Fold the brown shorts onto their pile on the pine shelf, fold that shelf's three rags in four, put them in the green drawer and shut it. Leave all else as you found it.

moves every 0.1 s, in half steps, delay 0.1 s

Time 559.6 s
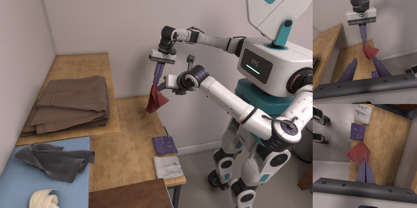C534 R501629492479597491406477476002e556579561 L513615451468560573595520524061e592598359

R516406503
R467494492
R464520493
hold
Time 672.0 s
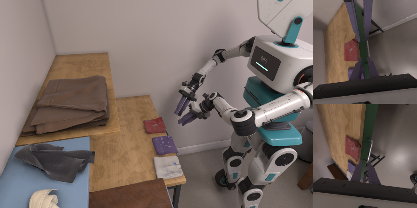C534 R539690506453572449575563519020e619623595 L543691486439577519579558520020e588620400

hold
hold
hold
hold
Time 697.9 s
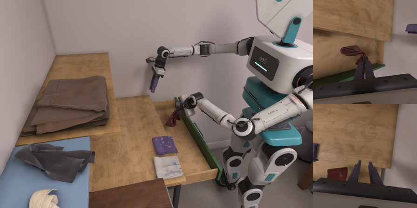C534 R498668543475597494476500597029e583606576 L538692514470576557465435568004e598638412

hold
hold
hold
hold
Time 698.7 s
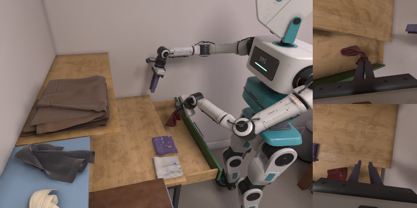C534 R498668543475597494476500597029e583606576 L538692514470576557465435568004e598638412

hold
hold
hold
hold
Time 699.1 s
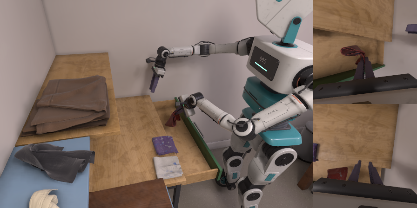C534 R498668543475597494476500597029e583606576 L538692514470576557465435568004e598638412

hold
hold
hold
hold
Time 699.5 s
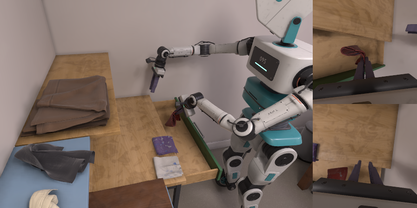C534 R498668543475597494476500597029e583606576 L538692514470576557465435568004e598638412

Le490488496
Le479476490
Le474468488
L500500500e472464489
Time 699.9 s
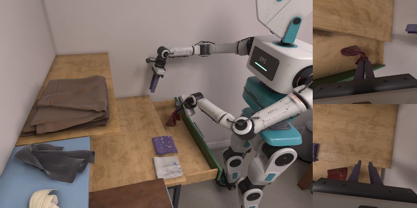C534 R498668543475597494476500597029e583606576 L538692514470576557465435568004e595633410

Le474464493
L493502508501502498500
L484504518503504500500
L481506525
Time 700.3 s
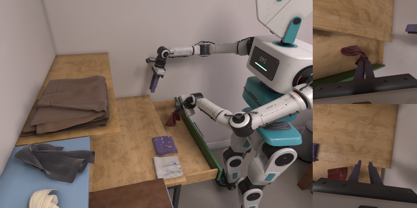C534 R498668542475597494476500597029e583606576 L537692515471576558466435568004e591629412

L480508523502502501500
L481510518503502503500
L483512517503502503500
L483516514502502501500
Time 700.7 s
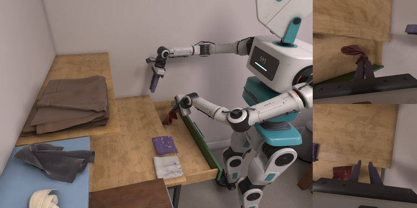C534 R498668543475597494476500597029e583606576 L533694520472575560468433567004e592629418

L480520511
L479524509
L482524508
L490524502
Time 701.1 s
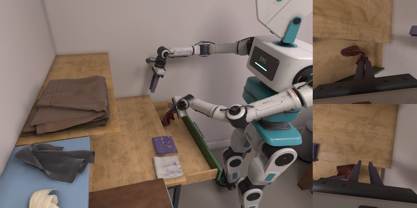C534 R498668543475597494476500597029e583606576 L528699523472574561468433567004e593629426

L497524497497500500500
L502524491
L507524485496500499500
L510526479
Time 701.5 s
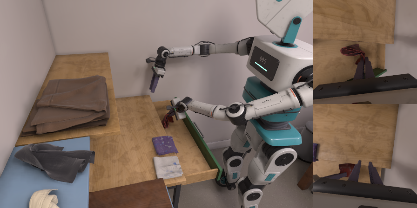C534 R498668543475597494476500597029e583606576 L528704522472575560468434568004e594630427

L511524481497500497500
L513524482497500497500
L514522483496500499500
L516520485
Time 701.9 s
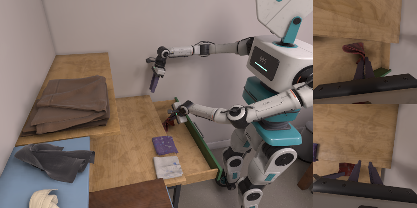C534 R498668543475597494476500597029e583606576 L531710518473577558467436570004e595632424

L519520487497500497500
L520520489497500497500
L522518490496500499500
L517512493
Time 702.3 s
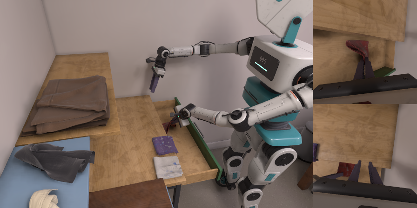C534 R498668543475597494476500597029e583606576 L535714515474578556467438571004e596634421

hold
hold
hold
hold
L507506501
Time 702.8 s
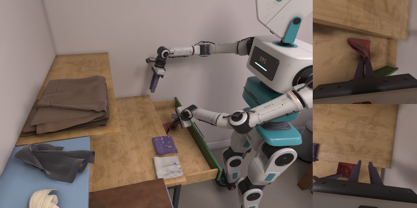C534 R498668543475597494476500597029e583606576 L536715514474579556467439571004e596635421

L514512499502500501500
L517516499
L517516499503500500500
L514516499
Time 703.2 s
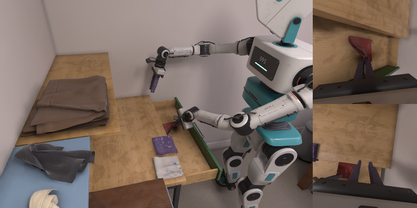C534 R498668542475597494476500597029e583606576 L540718514473578557467437571004e598637419

L514516499502500501500
L514518499502500501500
L513518498503500503500
L513518498504500501500
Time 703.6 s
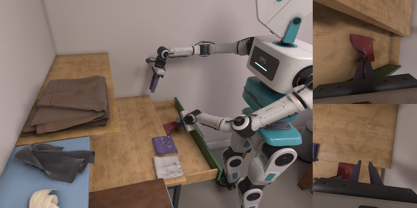C534 R498668543475597494476500597029e583606576 L543722514472577558467436569004e600639418

L513516501
L506508500502500501500
L503502500
hold
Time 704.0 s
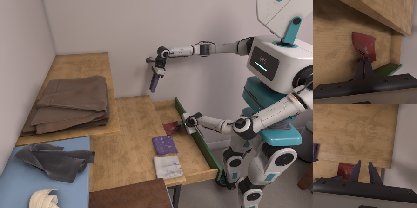C534 R498668543475597494476500597029e583606576 L544724514472575559468434568004e602641418

hold
L500500500500502500510
L500498500500502500512
L501496496e494494492
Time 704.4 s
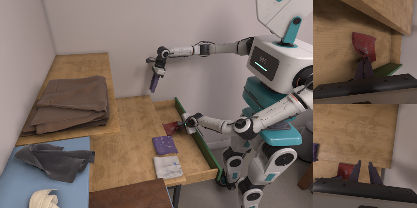C534 R498668543475597494476500597029e583606576 L544724514472575560468434568012e602641417

L504496490
L507494480
L512494471
L516494461
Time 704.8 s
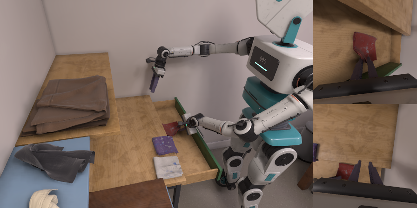C534 R498668543475597494476500597029e583606576 L546723509472575560468434568016e601641411

L514490456
L512482455
L510470455500500500512
L502448454e496480438
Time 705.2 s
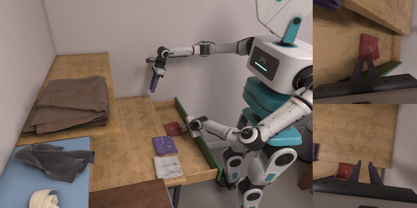C534 R498668543475597494476500597029e583606576 L549718500472575559468434568016e603641399

L493436457e489470440
L494456473e490478465
hold
L500500500
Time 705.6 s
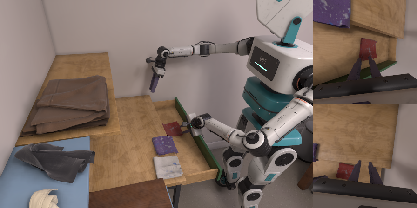C534 R498668543475597494476500597029e583606576 L548709493472575559468434568028e602637390

hold
hold
hold
L504494474503496500507
L506490447506494502515
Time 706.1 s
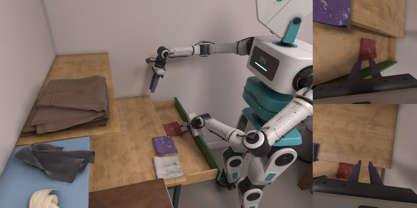C534 R498668543475597494476500597029e583606576 L548709493472575560468434568028e602637388

L508490438507494504500
L507490443507494504523
L506490447507494504500
L505492449505494504507e525488453
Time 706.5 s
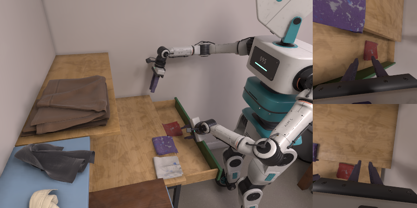C534 R498668542475597494476500597029e583606576 L549707480467571562467430563051e610637375

L502494452505496504500
L501496456507496504508
L501498459507494504500
L499496462507494504508
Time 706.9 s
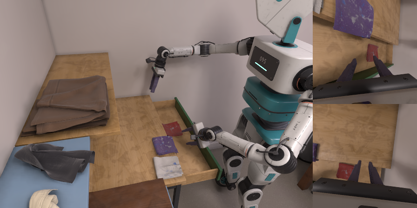C534 R498668543475597494476500597029e583606576 L550706469462567564466426558066e616634367

L497496463506494502500
L495498466506494502508
L494498471506494502500
L492500472505496504509
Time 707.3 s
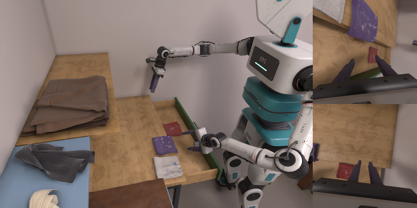C534 R498668543475597494476500597029e583606576 L549705461458563565465423553082e620633362

L484504473503498503500
L473510474502500501510e467466495
L463510476e445450502
L456510480501500498506
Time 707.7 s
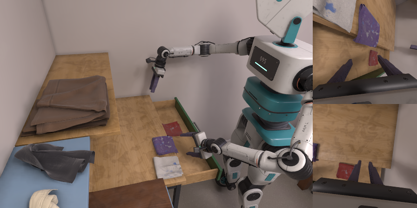C534 R498668543475597494476500597029e583606576 L545706456456561566466421551101e614626360

L453508483
L454504486497498500503
L456502493
L458502506
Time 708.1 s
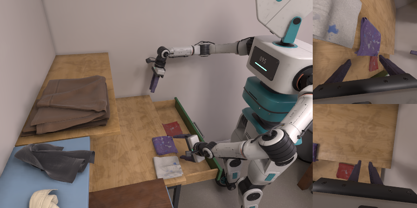C534 R497668543475597494476500597029e583606576 L535707453455561565465421550110e597612369

L464498511
L481500513
L488500511
L489500509
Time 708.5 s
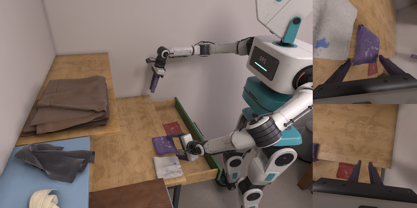C534 R498668543475597494476500597029e583606576 L528707455456561565465421551110e591608375

L493502508
hold
L500500500
hold
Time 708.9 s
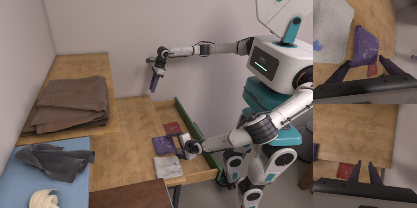C534 R498668542475597494476500597029e583606576 L527707456456562565465421551110e590608377

L500500500500500500494
L501496498
L505492497500500500486
L507490495
L508490497500500500477
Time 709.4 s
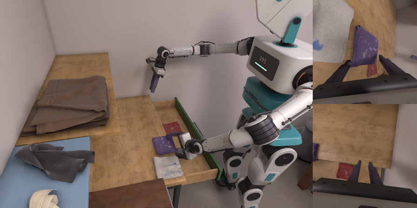C534 R498668543475597494476500597029e583606576 L528706455456562565465421551100e591608375

L507488498
L508490497500502500490
L508490497
L508490497500500500489
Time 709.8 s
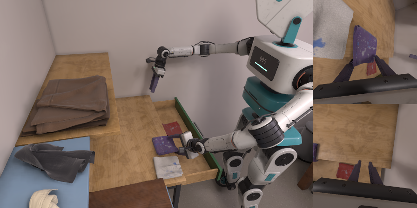C534 R498668543475597494476500597029e583606576 L529704455456562565466421551077e592607372

L507492495
L507492495500500500490
L505492494
L504494493500500500490
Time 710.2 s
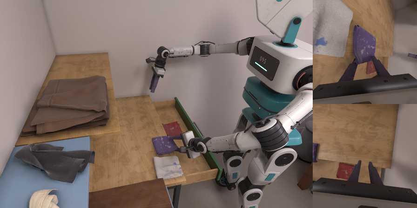C534 R498668543475597494476500597029e583606576 L531702454456562565466421551056e595607369

L502494494
L502494494500500500492
L501494493
L500494494500500500494
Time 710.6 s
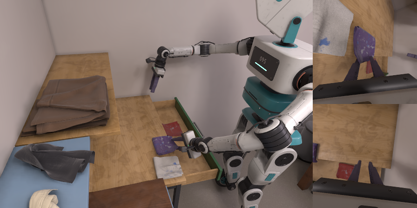C534 R498668543475597494476500597029e583606576 L531700452456562565466421551038e595605367

L498496496
L498498496
hold
hold
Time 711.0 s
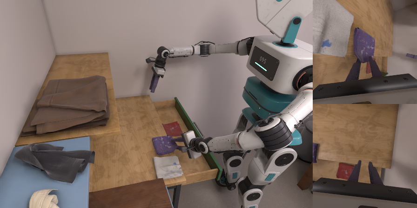C534 R498668543475597494476500597029e583606576 L531700451456562565466421551032e595604367

hold
L498500499500500500494
L497502497500500500487
L497504497
L497506497500500500482
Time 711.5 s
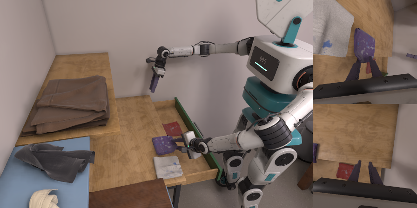C534 R498668543475597494476500597029e583606576 L531700451456562565466421551030e594603368

L500506497
L501506496500500500496
L504506495
L504504498500500500495
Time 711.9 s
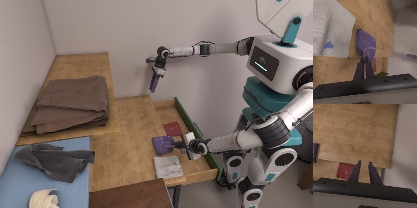C534 R498668543475597494476500597029e583606576 L531701450456562565466421551006e594603369

L503504497
L504506495
hold
L501502498
